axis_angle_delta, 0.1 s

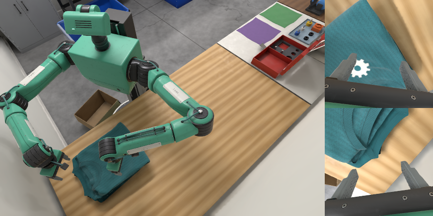R 639 30 984, 1 0 -100, 97 25 1, 85. L 517 292 999, 0 -1 -100, 97 23 0, 85. Base. Camera 647 615 1900, -45 -24 -86, -37 93 -7

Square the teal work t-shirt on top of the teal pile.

right position: -1.0 -0.5 0.0; rotation: 0.18 0.22 -0.96 7.3; gripper: 8.0
left position: 2.7 -1.2 -0.1; rotation: 0.07 0.16 -0.98 7.0; gripper: 8.0
base: 0.0 0.0 0.0
